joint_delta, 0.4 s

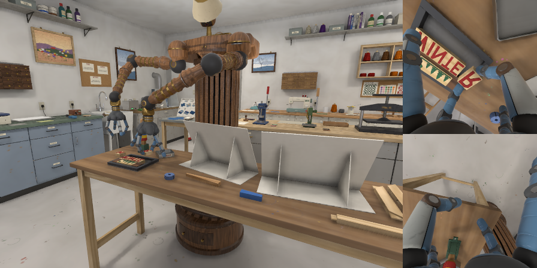R joints 91 100 -134 115 80 -46 -126, 392 -611 907, 0 1 -100, -86 51 0, 58, tips 0 -39 179, 147 0 157, 0 39 179, -146 0 157. L joints 7 83 -117 90 82 -58 83, 587 -137 885, 0 -9 -100, -100 7 -1, 47, tips 0 33 179, 132 0 169, 0 -34 179, -132 0 168. Torso joints 455. Base. Camera 1493 707 1236, -87 -46 -20, -47 88 0

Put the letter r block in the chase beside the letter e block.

R500499500499500500500501i500500500m500500500r499500500 L499490495500474506603485t500497499i500500500m500504498r500500500 B500500500
